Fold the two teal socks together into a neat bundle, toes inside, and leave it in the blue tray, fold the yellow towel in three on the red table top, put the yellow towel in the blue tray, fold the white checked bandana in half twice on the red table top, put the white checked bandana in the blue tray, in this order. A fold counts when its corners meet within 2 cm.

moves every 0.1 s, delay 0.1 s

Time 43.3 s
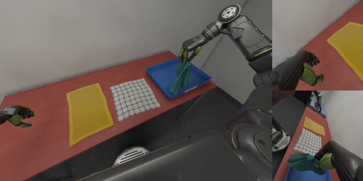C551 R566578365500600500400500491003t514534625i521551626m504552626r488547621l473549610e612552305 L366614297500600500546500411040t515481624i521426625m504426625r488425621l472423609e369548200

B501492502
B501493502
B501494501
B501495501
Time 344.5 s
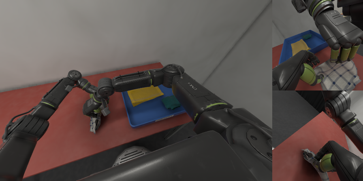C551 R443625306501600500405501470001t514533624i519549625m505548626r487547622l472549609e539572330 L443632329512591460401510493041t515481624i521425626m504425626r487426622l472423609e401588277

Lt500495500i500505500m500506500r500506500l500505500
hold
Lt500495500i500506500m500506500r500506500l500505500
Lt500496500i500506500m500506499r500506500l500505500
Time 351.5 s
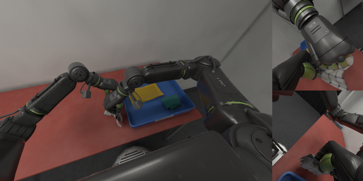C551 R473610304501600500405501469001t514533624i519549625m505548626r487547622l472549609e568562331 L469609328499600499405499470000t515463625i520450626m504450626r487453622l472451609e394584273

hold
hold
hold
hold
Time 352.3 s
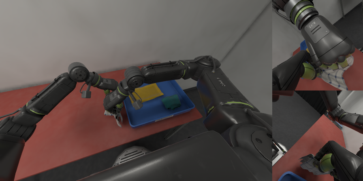C551 R473610304501600500405501469001t514533624i519549625m505548626r487547622l472549609e568562331 L469609328499600499405499470000t515463625i520450626m504450626r487453622l472451609e394584273

hold
hold
hold
R512502505 L512502505
R524504511 L524504511
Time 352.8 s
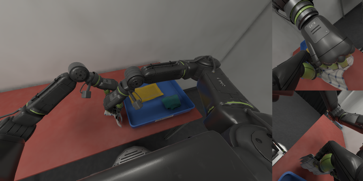C551 R473610305501600500405501469001t514533624i519549625m505548626r487547622l472549609e571562330 L469609328499600499405499469000t515463625i520450626m504450626r487453622l472451609e396584275

R531505514 L530504514
R532505514 L531504515501500500500
R531506513 L531506514
R530507513501500500500 L529507514
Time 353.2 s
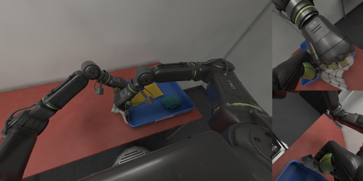C551 R486613311501600500405500469001t514533624i519549625m505548626r487547622l472549609e585563324 L482611335499600499405499470000t515463625i520450626m504450626r487453622l472451609e406585282

R529510512 L528509512
R528512511 L528512511
R527514510 L527515510
R526517509e522501484 L526517509
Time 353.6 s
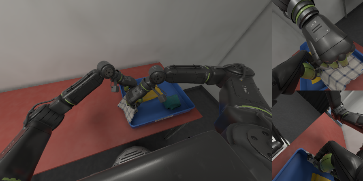C551 R499618317500600500405500469001t514533624i519549625m505548626r487547622l472549609e597564317 L494616341499600500405499470000t515463625i520450626m504450626r487453622l472451609e417586288

R525519507e519500485 L525518507
R525520507e517501485 L524519506
R524521506 L524521505501500499500
R523522504 L523522504502500498500e520506502
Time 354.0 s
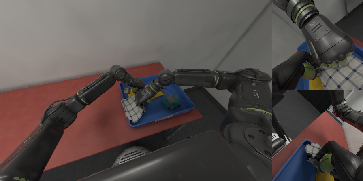C551 R510627321500600500405500469001t514533624i519549625m505548626r487547622l472549609e604565310 L506625344499600500405499470000t515463625i520450626m504450626r487453622l472451609e428589290

R522524503 L522524503502500497500e515501503
R521525502501501500500 L520524502502500497500e512498504
R521524502 L520524501501500496500e513497504
R522523502 L521523501501499496500e516497504
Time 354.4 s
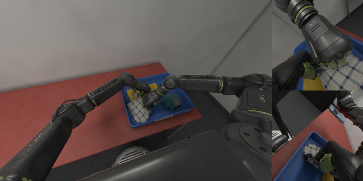C551 R520637322500600500405500470001t514533624i519549625m505548626r487547622l472549609e609566304 L516636346503600501405503470000t515463625i520450626m504450626r487453622l472451609e433589291

R521517502 L521516502502499496500e517496504
R519510502 L518510502502500496500e515497503
R511503501 L510503501e510498502
R504500500 L503500500e505499501
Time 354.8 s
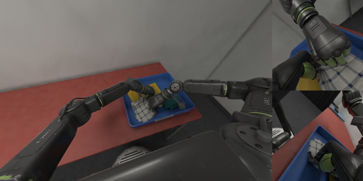C551 R529644324500600501405500470001t514533624i519549625m505548626r487547622l472549609e611566301 L524643347509600503405509470000t515463625i520450626m504450626r487453622l472451609e439587292

L499499499
hold
hold
hold
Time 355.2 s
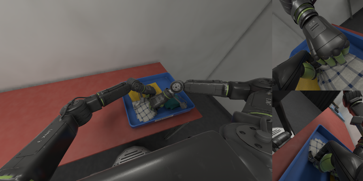C551 R529644324500600501405500470001t514533624i519549625m505548626r487547622l472549609e612566301 L525643348509600503405509470000t515463625i520450626m504450626r487453622l472451609e439587293

R498499498 L499499499
hold
L498500499
hold
L499499499
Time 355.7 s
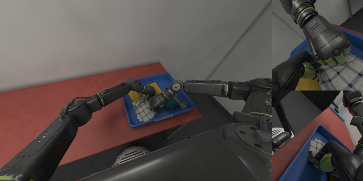C551 R529644324500600501405500470001t514533624i519549625m505548626r487547622l472549609e611566301 L524643348509600503405509469000t515463625i520450626m504450626r487453622l472451609e439587293

hold
R500498499t503518494i501492497m500496497r500502500l500502501 L500499499t502480492i500510496m500504497r500497500l499497500
R502499499t502506498i502505501m499508500r499512501l498510502 L501499499500500499500t501495497i501494501m499493499r500492500l498490501
R503499500t501492500i502518502m499519501r499521501l499521501 L502499500t500511499i501483501m500484500r498477501l499479501
R503499500t501486500i501525500m500521500r499523500l500522500 L503498500501500499500t500517500i500480500m500481500r499476500l500478500
R503499500t500484501i501521499m500515499r501515499 L504498499501500499500t500521500i500479498m500485500r501482500
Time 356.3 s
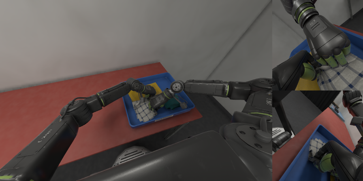C551 R530644324500600500405500470013t515531624i521559626m504560626r486562622l470564611e612566300 L525643348510599503405510469011t515467624i521441627m504440625r486438623l471436611e440587292

R503499500t500491500i500511499m500510499r501509499l502507499 L503498499500500498500t500513500i500488499m500489500r502491499l501492499
R502499500t500497500i500503500l501505499 L503499499t500506500m500494500l501495499
R502499500l501503499 L503499499t499500500
R503499500 L503498500501500499500t500498500
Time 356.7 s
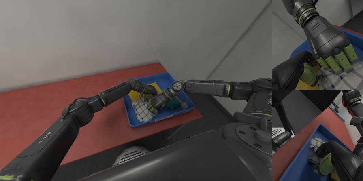C551 R531644324500600500405500470040t515519624i521575625m504574625r487575621l472576610e612565300 L527643348511599504406512469042t515483624i521425626m504426625r488425622l472424609e441588292

R503500500 L502498500
R503500500 L502499499500500499500
R503499500499500500500 L503499500500500499500
R502491500 L502491500e501493503
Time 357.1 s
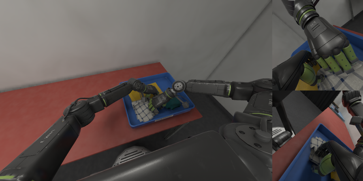C551 R533645325500600500405500470040t515519624i521574625m504574625r487575621l473577609e613565299 L528643349513599504406513469041t515481624i521425626m504425625r488425622l472423609e442588292

R500477499 L500478499e494482508
R490467496 L490470498e485478509
R477466492 L476468496499500502500
R465474489 L463475493498500504500
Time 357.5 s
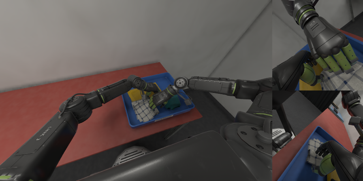C551 R531635324500600500405500470040t515519624i521574625m504574625r487575621l473577609e613562299 L526634349512599504406513470040t515481624i521425626m504425625r488425622l472423609e434580295

R457486487 L455487492498500505500
R455494486 L454495492498500505500
R457497486e474509526 L457497493498500505500
R465498488e476506522 L465497493498500505500
